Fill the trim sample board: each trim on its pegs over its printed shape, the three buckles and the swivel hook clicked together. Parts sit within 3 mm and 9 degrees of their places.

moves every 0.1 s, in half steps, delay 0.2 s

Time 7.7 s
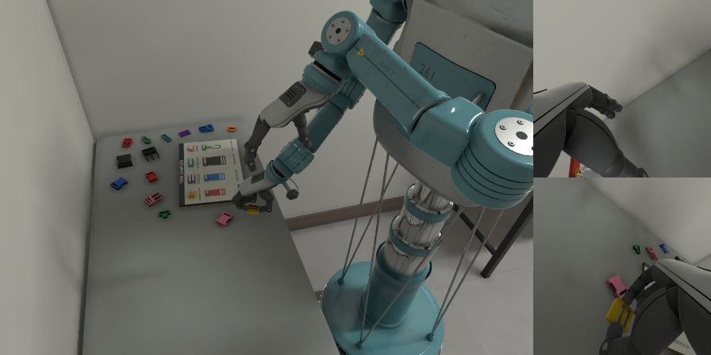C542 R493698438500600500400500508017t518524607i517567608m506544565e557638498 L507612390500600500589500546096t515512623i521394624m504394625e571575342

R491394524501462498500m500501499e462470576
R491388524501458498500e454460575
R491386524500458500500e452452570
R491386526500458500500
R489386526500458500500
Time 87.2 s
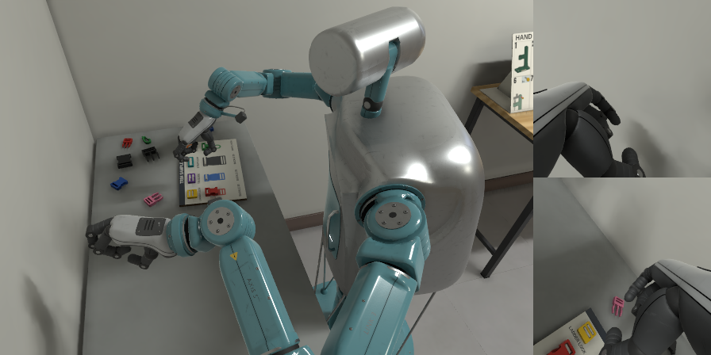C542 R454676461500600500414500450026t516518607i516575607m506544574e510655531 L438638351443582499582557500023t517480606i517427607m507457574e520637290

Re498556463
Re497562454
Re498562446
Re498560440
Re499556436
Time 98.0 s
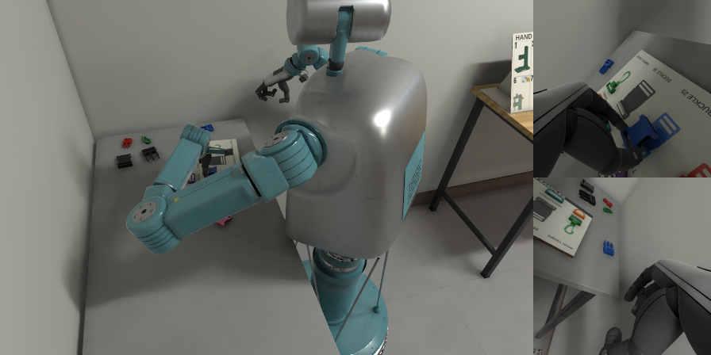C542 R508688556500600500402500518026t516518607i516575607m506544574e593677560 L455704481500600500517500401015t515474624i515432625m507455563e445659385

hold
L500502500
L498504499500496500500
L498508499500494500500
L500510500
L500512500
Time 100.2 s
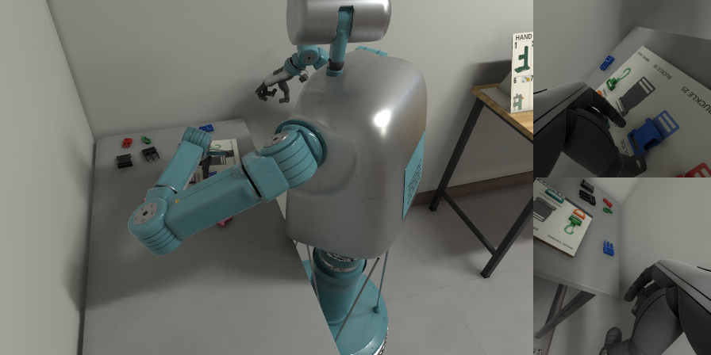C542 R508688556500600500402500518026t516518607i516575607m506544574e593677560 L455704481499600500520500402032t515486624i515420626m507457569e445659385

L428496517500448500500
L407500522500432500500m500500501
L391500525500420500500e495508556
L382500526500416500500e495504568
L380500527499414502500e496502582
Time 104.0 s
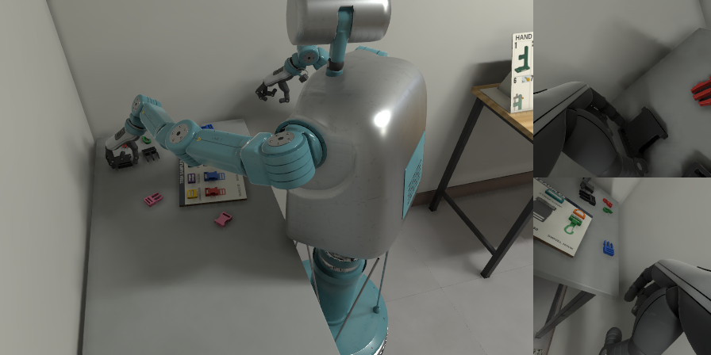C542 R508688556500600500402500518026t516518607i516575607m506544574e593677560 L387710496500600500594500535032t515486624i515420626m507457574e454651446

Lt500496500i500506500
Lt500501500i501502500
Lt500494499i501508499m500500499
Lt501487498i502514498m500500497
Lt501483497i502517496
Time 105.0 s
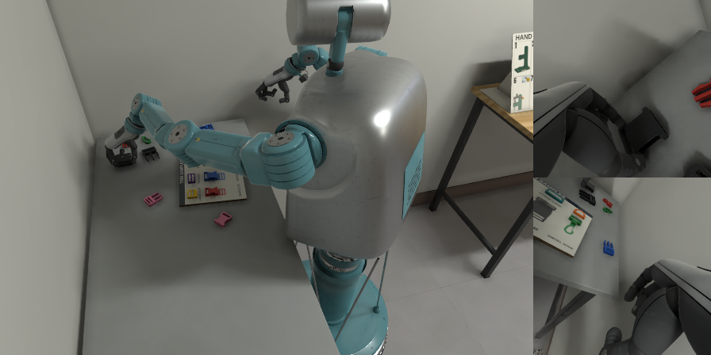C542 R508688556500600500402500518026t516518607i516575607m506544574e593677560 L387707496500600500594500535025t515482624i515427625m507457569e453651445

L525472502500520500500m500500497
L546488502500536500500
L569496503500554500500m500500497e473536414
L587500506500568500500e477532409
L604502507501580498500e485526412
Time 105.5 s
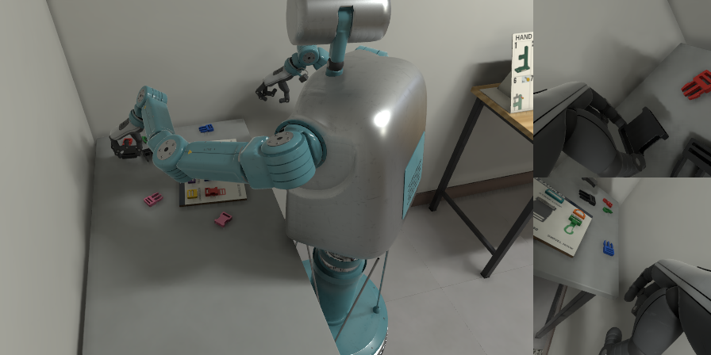C542 R508688556500600500402500518026t516518607i516575607m506544574e593677560 L396701497499600500600501509025t515482624i515426625m507457565e447656430

L614502509499588497500t502481496m500499499e488520419
L618500508499590497500e493512432
L616502509501590498500e495506443
L616500509501590498500
L612500508499586497500
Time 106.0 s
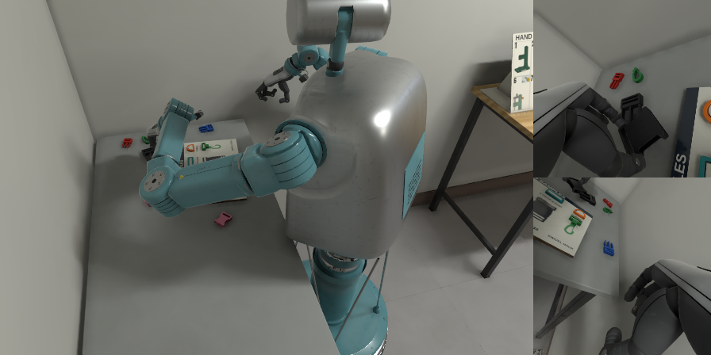C542 R508688556500600500402500518026t516518607i516575607m506544574e593677560 L425701499499600500577501437025t516481624i515426625m507456563e444661410

L601500508501580498500
L584504509501568498500
L561508507501550498500
L538512505501530498500
L518516502501514498500
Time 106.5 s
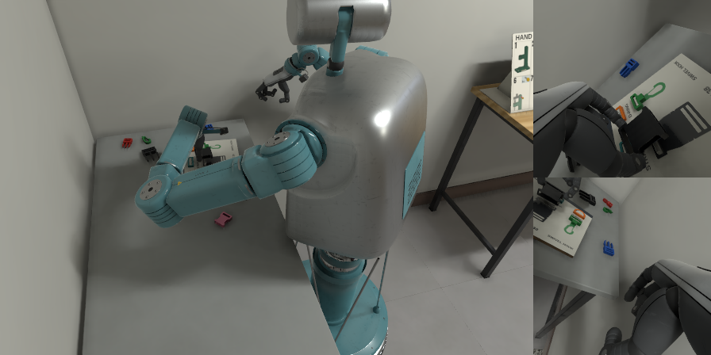C542 R508688556500600500402500518026t516518607i516575607m506544574e593677560 L448702500499600500526500404025t516481624i515426625m507456563e444661405

L506514500
hold
hold
hold
L499502502
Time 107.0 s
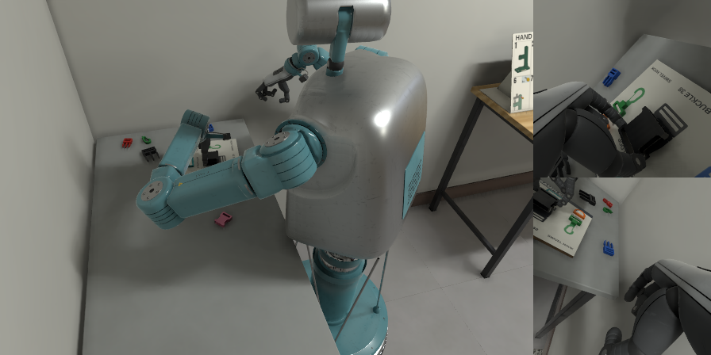C542 R508688556500600500402500518026t516518607i516575607m506544574e593677560 L452705500500600500517500401025t516481624i515426625m507456563e444662405

L497506501
L497508501500498500500
L498510499
L500512500
L500512500
L500508500
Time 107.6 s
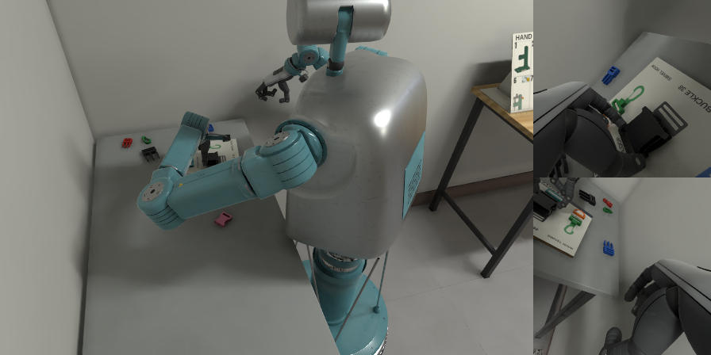C542 R508688556500600500402500518026t516518607i516575607m506544574e593677560 L452707501500600500518500402025t516481624i515426625m507456563e445663405

L500504500
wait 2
Lt501486497i501514497m500499500
L500498500t500494499i500505499
Lt500501500i500499500m500501500
Lt500501500m500501500
Lt500502500i500499500
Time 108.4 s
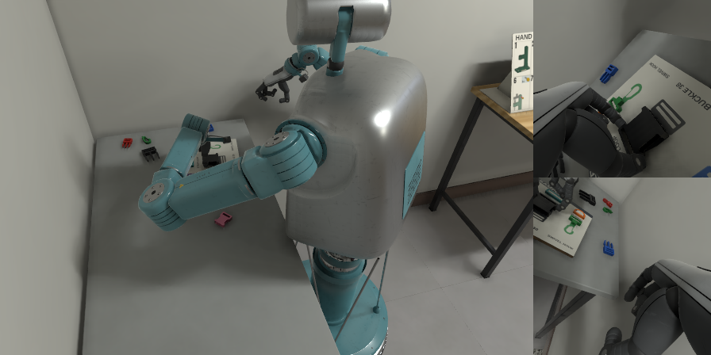C542 R508688556500600500402500518026t516518607i516575607m506544574e593677560 L452708501500600500518500402027t516482624i515425625m507455563e445663405

L498498499t500502500i500498500
L500492500t500505500i500495500m500500501
L500482500t500504500i500495500m500501506
L500474506m500500507e491482507
L498470516500498500500m500500506
L498478548500494500500t499500500m500500505
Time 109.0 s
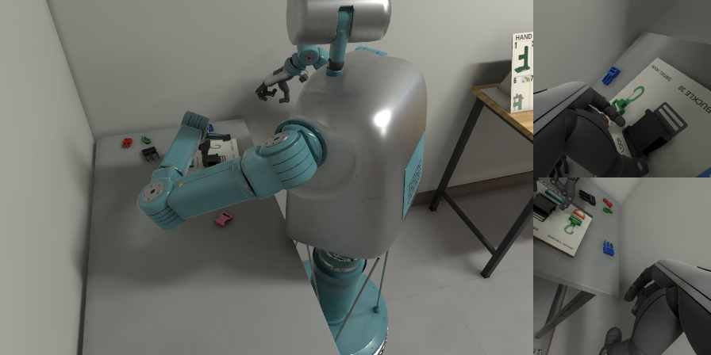C542 R508688556500600500402500518026t516518607i516575607m506544574e593677560 L452705501500600500518500402034t516488624i515419625m507457567e445663405

L496488582500490500500m500500504
L496496611500486500500
L497498626500482500500
L496500630499482502500
L496502624501484503500e552472623
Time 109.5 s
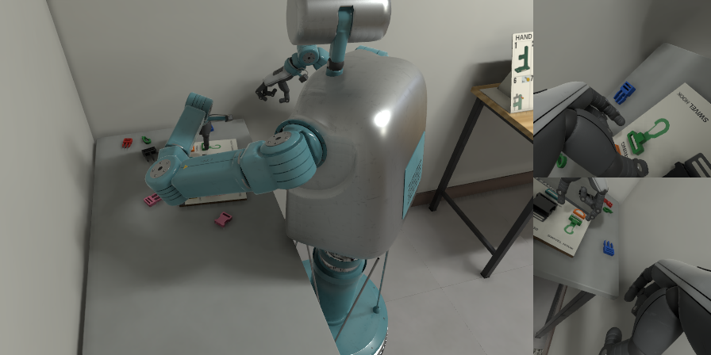C542 R508688556500600500402500518026t516518607i516575607m506544574e593677560 L451701524501600500528500404035t515488624i515419625m507456573e448659428

L497506597502486501500m500500501e545468595
L498510565502490501500e535472563
L497514533e518482532
L499514510e505492510
hold
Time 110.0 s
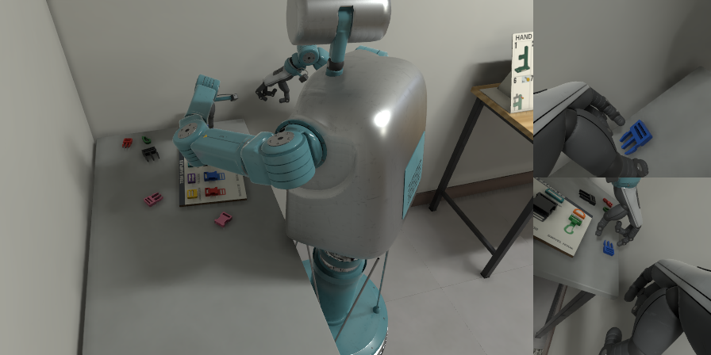C542 R508688556500600500402500518026t516518607i516575607m506544574e593677560 L450703546500600499538499407035t515488624i515419625m507456574e458652450

hold
L500500500
hold
Lt500497500i500503500
Lt500492500i500508500
Lt500488500i500512500
Lt500489500i500512500
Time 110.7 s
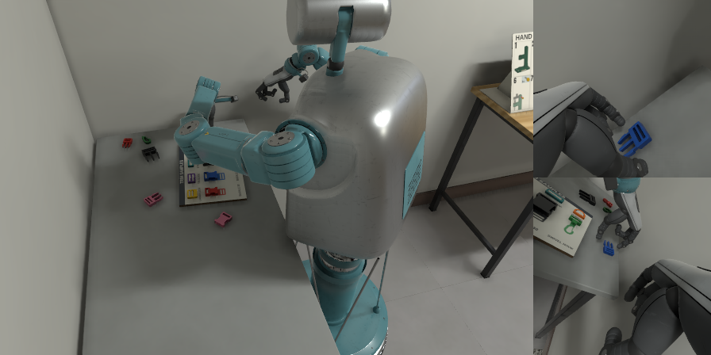C542 R508688556500600500402500518026t516518607i516575607m506544574e593677560 L450704546500600500538500407033t515487624i515420625m507456574e458652450

Lt500490500i500511500
Lt500491500i500505500
Lt500496500i500504500
Lt500500499
Lt500496499i501507499m500500499
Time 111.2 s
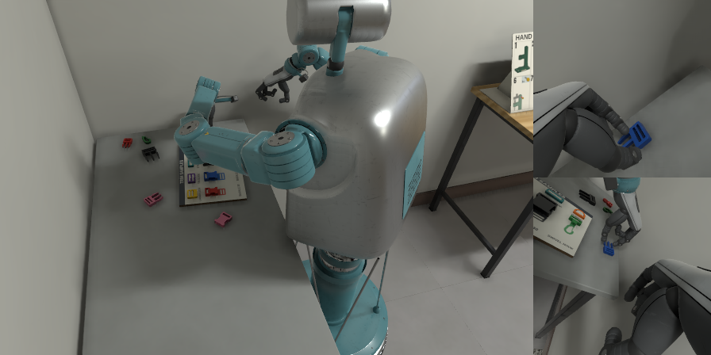C542 R508688556500600500402500518026t516518607i516575607m506544574e593677560 L450704546500600500538500407009t515470625i515436626m507456574e458652450

Lt500498500i500501500m499500500
Lt501496500i501504499
Lt500500501i500498500
Lt500501500
hold
hold
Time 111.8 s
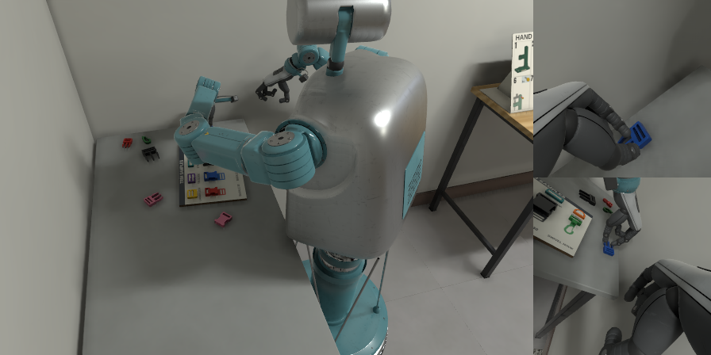C542 R508688556500600500402500518026t516518607i516575607m506544574e593677560 L450704546500600500538500407005t515468624i516440625m506456574e458652450

hold
L500504500
L500508500e497494501
L500510500e497490501
L498508499e497492501
L500510500e499500502
L500512500
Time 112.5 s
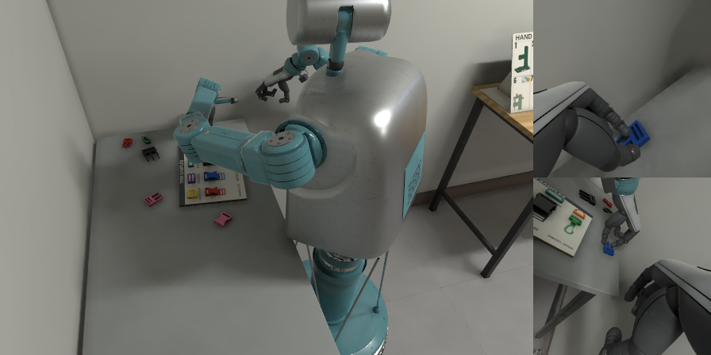C542 R508688556500600500402500518026t516518607i516575607m506544574e593677560 L450706546500600500538500407006t515469624i516439625m506456574e458651450

L500512500
L500510500
L500500500
Li499498501
hold
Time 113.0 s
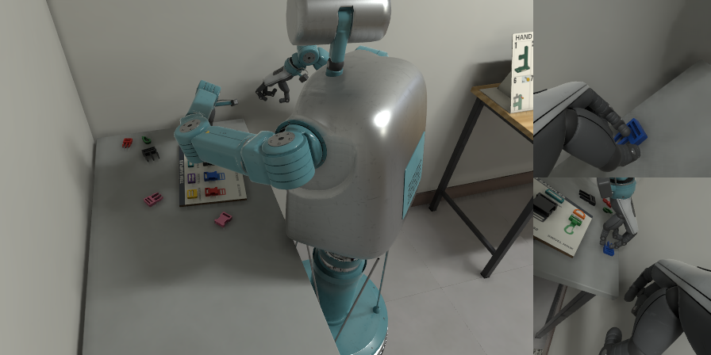C542 R508688556500600500402500518026t516518607i516575607m506544574e593677560 L450708546500600500538500407006t515469624i516439625m506456574e458652450

hold
hold
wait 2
L503502492
L504502482
L507502475
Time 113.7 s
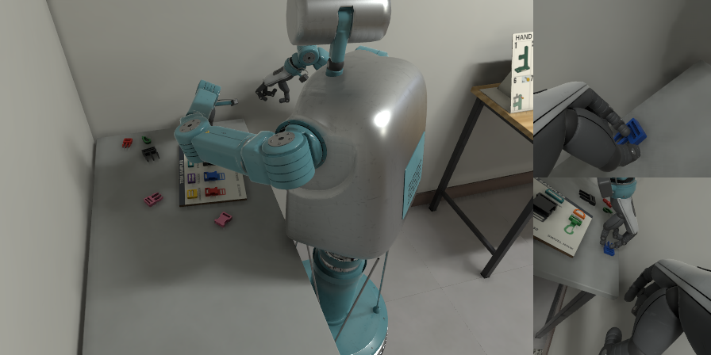C542 R508688556500600500402500518026t516518607i516575607m506544574e593677560 L450707545500600500538500407007t515469624i515437626m506456574e458652450

L508502471
L508502473
L506502479i500500499
L502498488
L501494496
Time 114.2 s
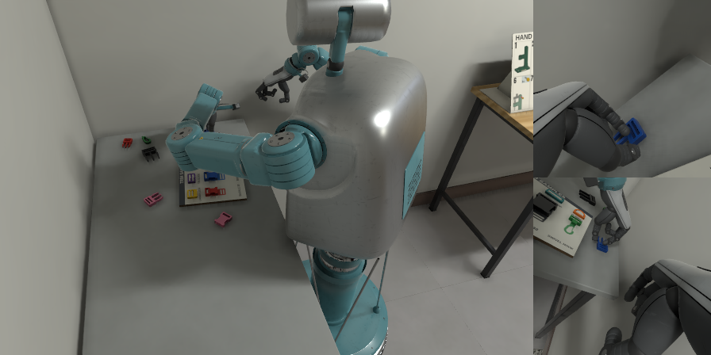C542 R508688556500600500402500518026t516518607i516575607m506544574e593677560 L452707539500600500538500407007t515469624i515437626m506456574e453653443

L500486500
L500482500
L499486502
hold
hold
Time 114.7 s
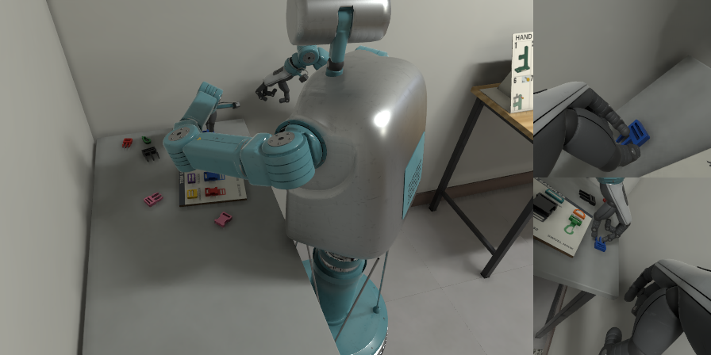C542 R508688556500600500402500518026t516518607i516575607m506544574e593677560 L452705538500600500538500407007t515469624i515438625m506456575e452652443

hold
L500492500t500507500i500493500
L500486500t500513500i500487500
L499484504t500512500i500487500
L499490508t500508500
L499502515
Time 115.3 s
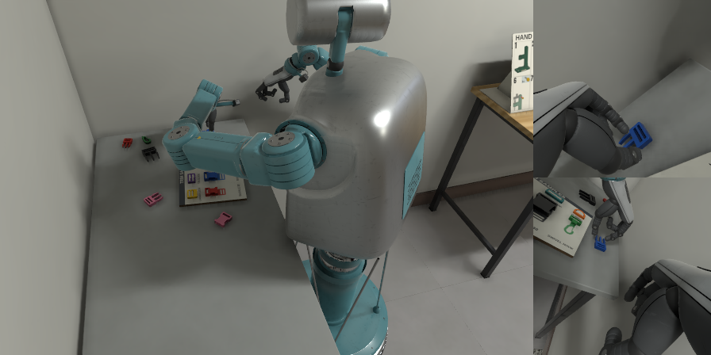C542 R508688556500600500402500518026t516518607i516575607m506544574e593677560 L452703538500600500538500407020t515478624i516429625m506456574e452651443

L498514516
L497520514
L497518508
L501510504
hold
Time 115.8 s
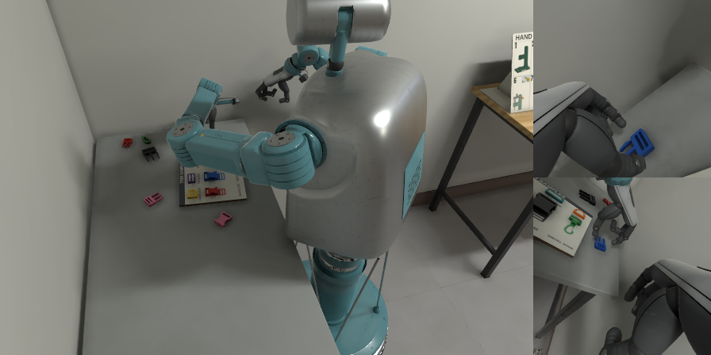C542 R508688556500600500402500518026t516518607i516575607m506544574e593677560 L451704542500600500538500407028t515483624i515423625m506456574e454652446

L500500500
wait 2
L498504499500498500500
L497506501
L499510502
L500510500
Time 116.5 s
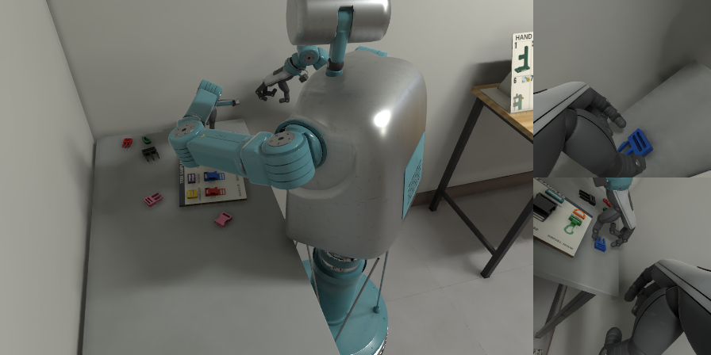C542 R508688556500600500402500518026t516518607i516575607m506544574e593677560 L451706542500600500538500408028t515483624i515423625m506456574e455653447

L500510500
L500510500
L500510500
L500510500
L500510500
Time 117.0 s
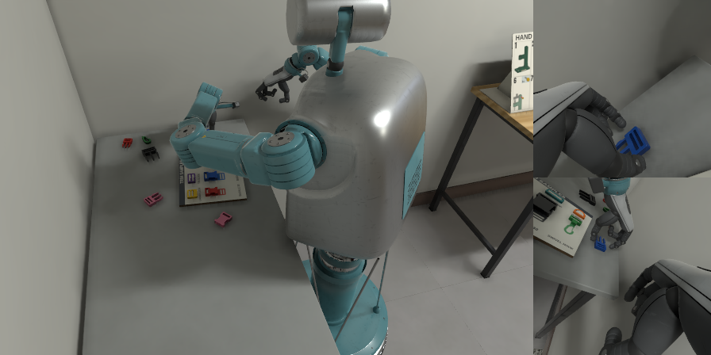C542 R508688556500600500402500518026t516518607i516575607m506544574e593677560 L451708542500600500538500408028t515483624i515423625m506456574e456654447

L500510500
hold
hold
Lt500497500i500501500
Lt500495500i500503500
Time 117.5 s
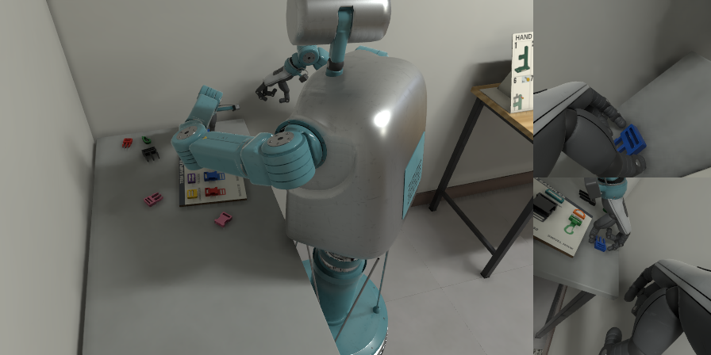C542 R508688556500600500402500518026t516518607i516575607m506544574e593677560 L451710542500600500538500408028t515483624i515423625m506456574e456655447

hold
Lt500495500i500503501
Lt500496500i499503501
Lt500496500i499504500
Lt500496500i500505500
Lt500496500i500506500
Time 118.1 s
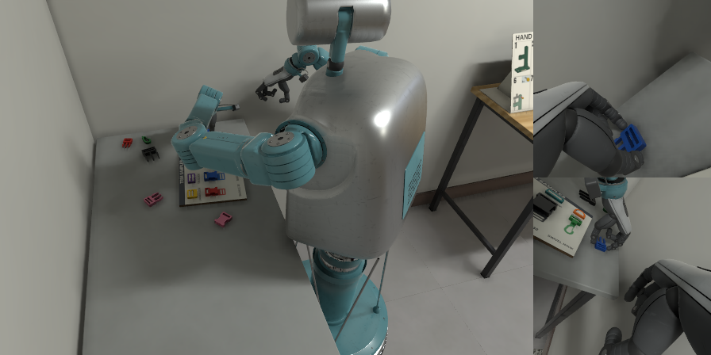C542 R508688556500600500402500518026t516518607i516575607m506544574e593677560 L451710542500600500538500408020t515477624i515427626m506457574e456655447

Lt500496500
Lt500499500i500504499
Lt500492498i501510497m501500498
Lt501486496i502516496m501500497
Lt501483495i502517496m500500497
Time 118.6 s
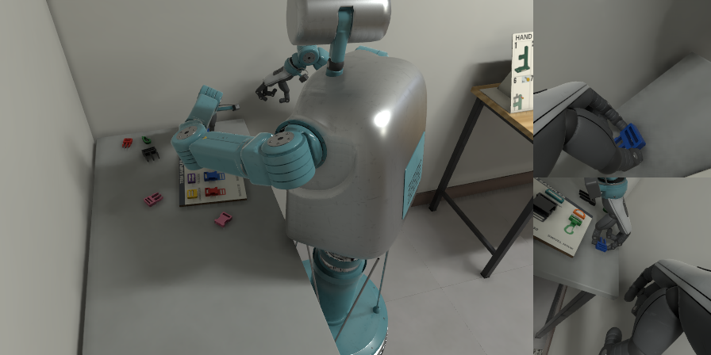C542 R508688556500600500402500518026t516518607i516575607m506544574e593677560 L451710542500600500538500408016t515474625i515429626m506457574e456655447

L500494500m500500497
L500482500m500500497
L500466500m500500497e488478498
L502458494m500500497
L508464477499502502500
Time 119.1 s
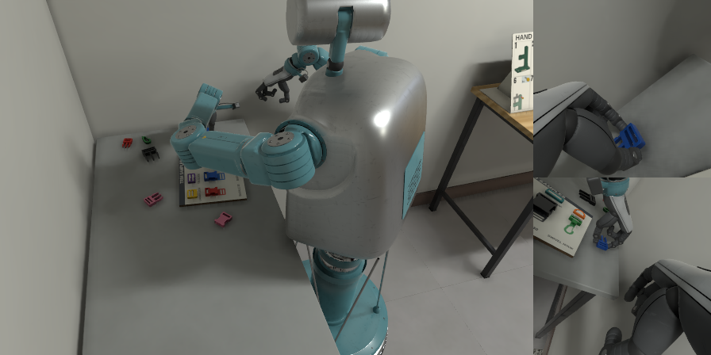C542 R508688556500600500402500518026t516518607i516575607m506544574e593677560 L451708542500600500538500408014t515473624i515431625m507456569e456654447

L517478457500504500500m500500497
L526490427500508500500
L538498401500512500500m500500497
L545500385498514499500e459508400
L548502377498514499500e465504396
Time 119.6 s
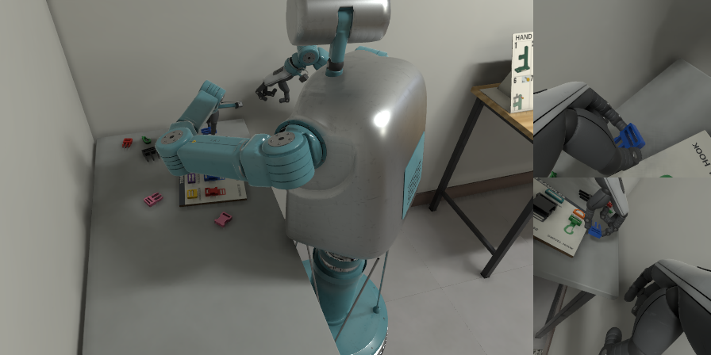C542 R508688556500600500402500518026t516518607i516575607m506544574e593677560 L456701530499600501534501406014t515473624i515431625m507456565e449652438

L548502373498514499500m500498499
L547502374499514497500
L545502385499514497500
L541502398498512499500
L529510425498508499500
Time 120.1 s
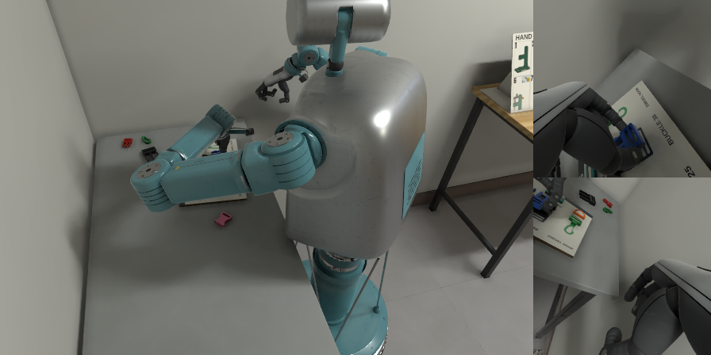C542 R508688556500600500402500518026t516518607i516575607m506544574e593677560 L468701498499600501522501403015t515473624i515431625m507455563e441654411

L516518455
L507520481498502499500
L504518495498502499500
hold
L500504500
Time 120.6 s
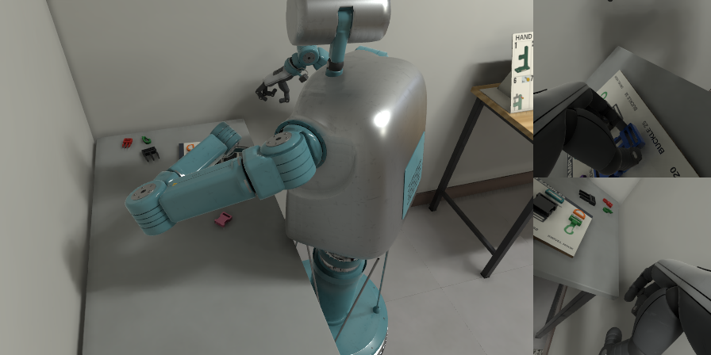C542 R508688556500600500402500518026t516518607i516575607m506544574e593677560 L473705484499600500517500401015t515473624i515431625m507455563e442656396

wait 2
L500504500500502500500
L499510497500504500500
L499512497500504500500e499496496
L501510498
L499506497
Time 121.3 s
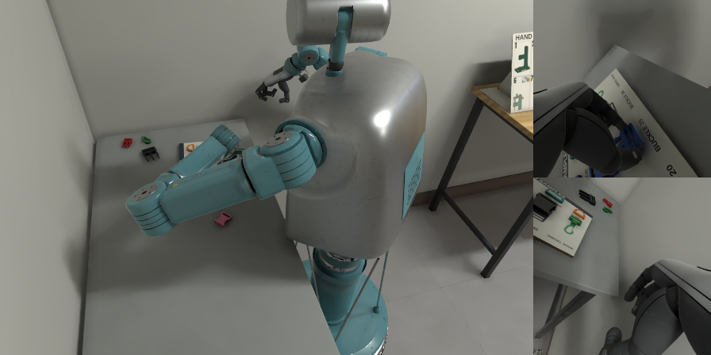C542 R508688556500600500402500518026t516518607i516575607m506544574e593677560 L473706484500600500516500401015t515473624i515431625m507455563e442657395

L498504499
L494502500
L492500499
L488500498
L488500498
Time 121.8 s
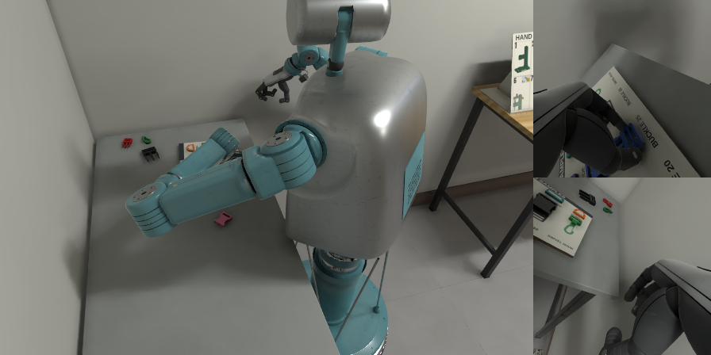C542 R508688556500600500402500518026t516518607i516575607m506544574e593677560 L473708483500600500515500401015t515473624i515431625m507455563e442656394

L490500499
hold
L500500500
hold
hold
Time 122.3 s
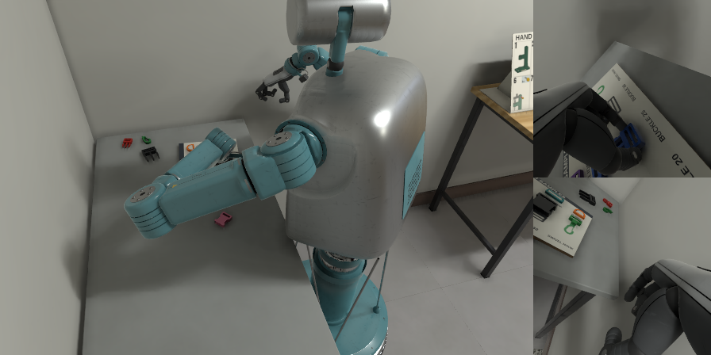C542 R508688556500600500402500518026t516518607i516575607m506544574e593677560 L471708483500600500515500401015t515473624i515431625m507455563e442655393

L498500499
L496500499
L494500500
L492500499
L488500498
L484500497
L486500497
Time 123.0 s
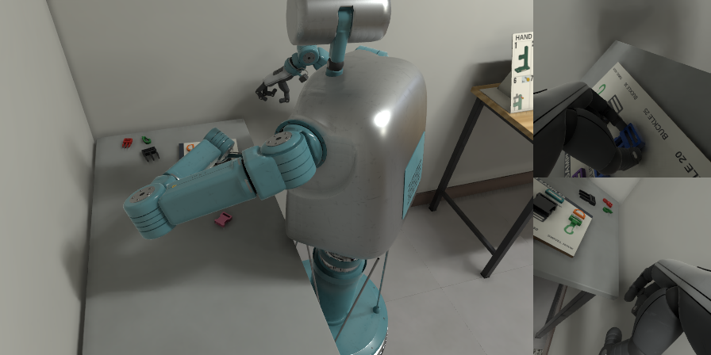C542 R508688556500600500402500518026t516518607i516575607m506544574e593677560 L469708483500600500515500401015t515473624i515431625m507455563e442655392

L490500499
hold
hold
hold
Rt500500501i500501502
Rt501496508i499507510 L500500500
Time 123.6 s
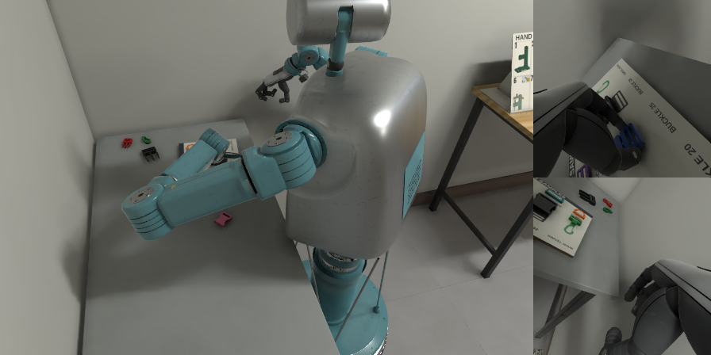C542 R508688556500600500402500518026t516518607i516575607m506544574e593677560 L466708482500600500515500401015t515473624i515431625m507455563e442654391

Rt503486515i498518516
Rt499476515i499524513
Rt500475508i501518506
Rt498485501i501511500
Rt498493498
hold
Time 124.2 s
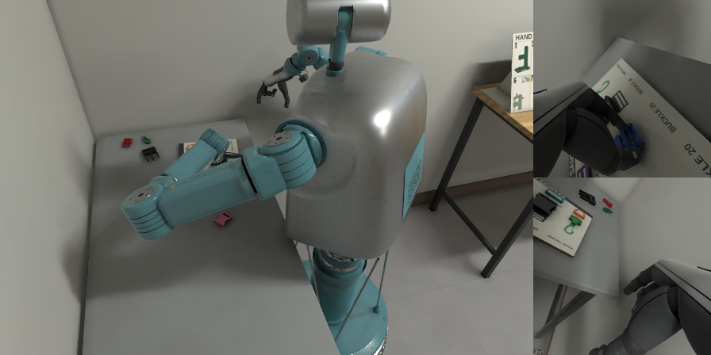C542 R508688556500600500402500518063t517494625i515602625m506544574e593677560 L466708482500600500515500401015t515473624i515431625m507455563e442654391

hold
Rt500509501i500495501 L500498500t500492498i502509498
Rt500511502i500489502 Lt500501500i500501500
Rt500509501i500492501 Li500499500
Rt500505500i500494500 Lt500501500i499498500
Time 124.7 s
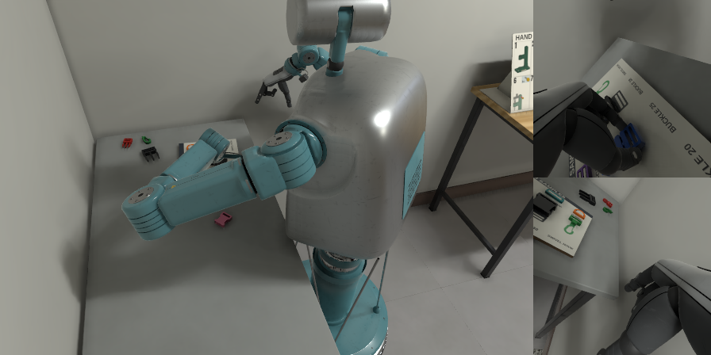C542 R508688556500600500402500518065t515493624i515602625m506544574e593677560 L466708482500600500515500401016t515474624i515430625m507455563e442654391

Rt500505501i500497501 Lt500501500i500498500
R499500497t500501500i500499500 L500498500t500502500i500498500
R494502492 L500490500t500505500i500496500m500501504
R488504481500498500500 L498480499t500505500i500498500m500502507
R476508462500494500500 L494468498m500502507
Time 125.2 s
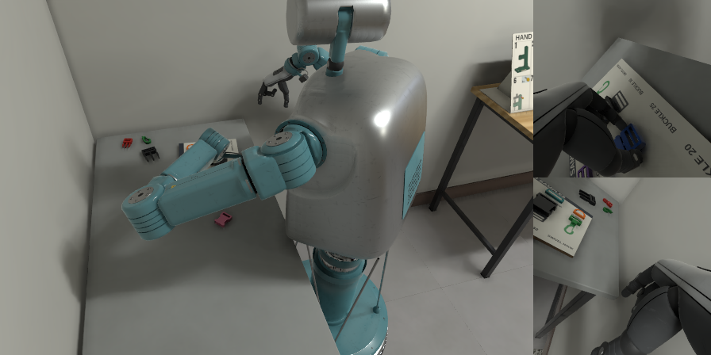C542 R508688555500600500402500518053t515501625i515593626m506544574e592677560 L467707482500600500515500401020t515476624i515427626m507455563e441653391

R462510440500490500500 L486460493501496498500m500500506
R449514418500488500500 L460450481501488498500m500500505
R438518401500488500500 L434442470500480500500
R431518390500486500500e394544458 L416434462500474500500t500501500
R430518388500484500500e394540447 L407430456498470499500
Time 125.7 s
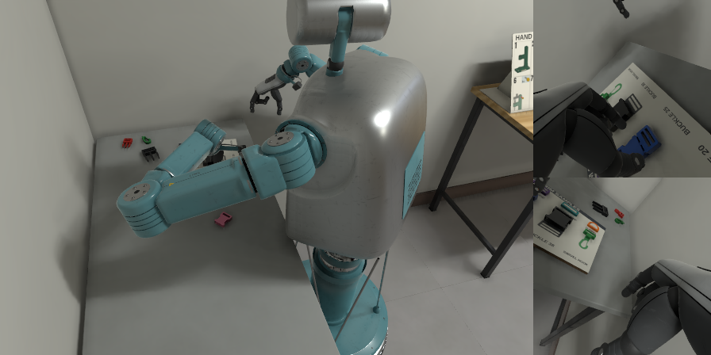C542 R500690543500600500401500512054t515500624i515594625m506544574e582681559 L462699480500600500519500402025t515480624i515425626m507456572e440648388

R428520385499484502500 L404428455498468499500
R428520385499484502500 L409432459500470500500
R430520386498484499500 L430448469500478500500e506466470
R430520388498484499500 L457466478500486500500
R433520395499486502500e424486462 L478482490
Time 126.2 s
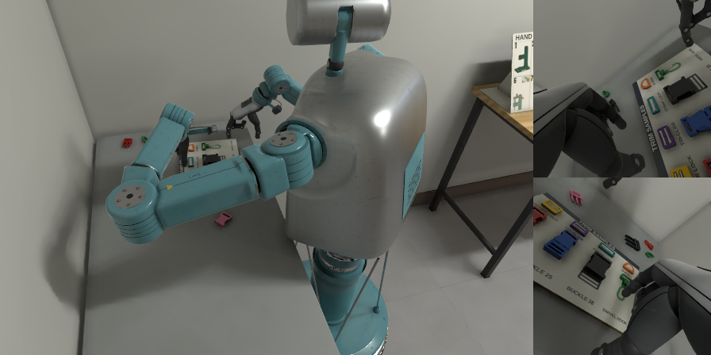C542 R479696510500600501400500497054t515500624i515594625m506544574e549691542 L437679468500600500546500411025t515481624i515425626m507457574e442635373

R441518404499486502500e428468487
R453518424499490502500e446474485
R464516445497492501500
R480514467
R490514486498498499500
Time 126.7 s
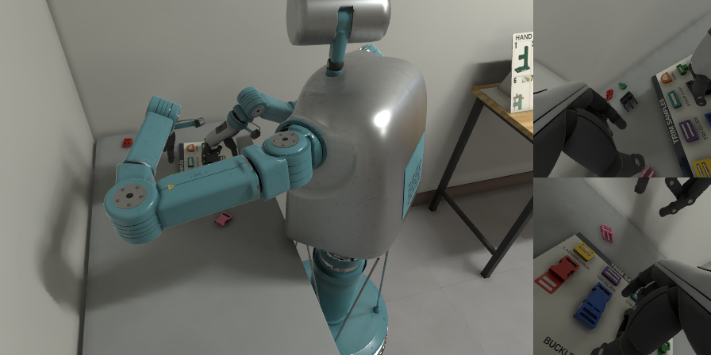C542 R465701487500600501401500486054t515500624i515594625m506544574e534687535 L433675466501600500549500413025t515481624i515425626m507457574e443633372

R496510494
hold
hold
hold
hold
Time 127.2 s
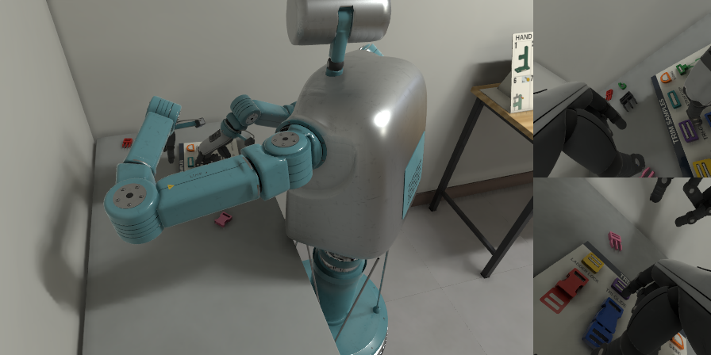C542 R462703482500600500401500483054t515500624i515594625m506544574e532687532 L433676466500600500549500413025t515481624i515425626m507457574e443633372

R500504500
R500508500
R500512500
R500512500
R500510500
R500510500
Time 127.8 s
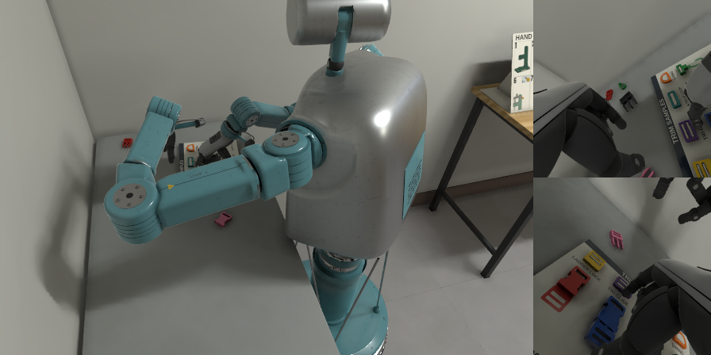C542 R462705482500600500401500484054t515500624i515594625m506544574e533687532 L433676466500600500549500413025t515481624i515425626m507457574e443633372

R500512500
R500512500
R500510500
R500508500
hold
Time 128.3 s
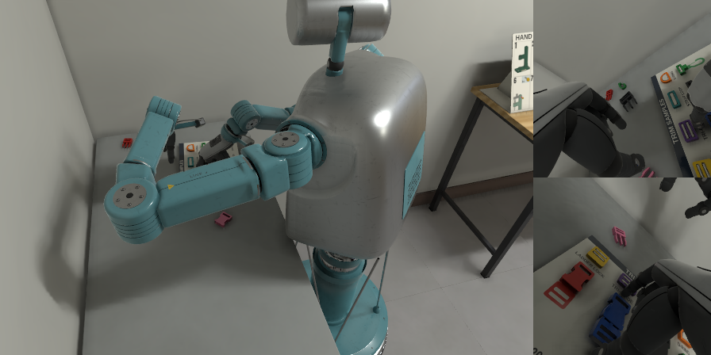C542 R462708482500600500401500484054t515500624i515594625m506544574e534688532 L433676466500600500549500413025t515481624i515425626m507457574e443633372

R500500500
hold
hold
Ri500499500
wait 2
Rt500504500i500496500
Rt500505500i500495500
Rt500505500i500495500
Rt500505500i500494500
Rt500505500i500494500
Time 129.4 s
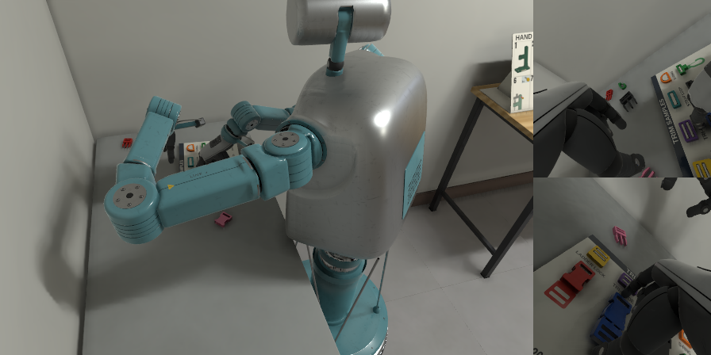C542 R461708482500600500401500484048t515504624i515591625m506544574e534688532 L433676466500600500549500413025t515481624i515425626m507457574e443633372

Rt500505500i500494500
Rt500499500i500494500
Rt500501500i500498500
Rt500510500i501490500m500500499
Rt501523498i502480498m500500497
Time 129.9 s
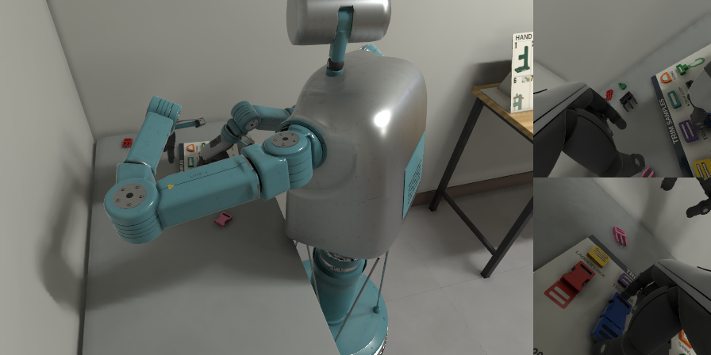C542 R461708482500600500401500484043t515506624i515586625m506544574e534688532 L433676466500600500549500413025t515481624i515425626m507457574e443633372

Rt502533495i503469495
Rt502533494i503468494m500500497
R500502500500500500500t502533493i503467493m500500497
Rm500500497
Rm500500497
